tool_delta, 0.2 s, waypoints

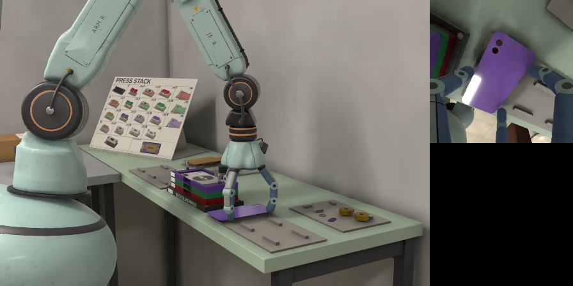R 58 346 1153, 1 100 1, 46 0 -89, 95, tips 0 -56 146, 48 28 147, -48 28 147. Base. Camera 374, 0 17 98, 100 2 0

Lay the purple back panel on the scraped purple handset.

R500500502500500500496t500505500i497498500m503498500 B499500500
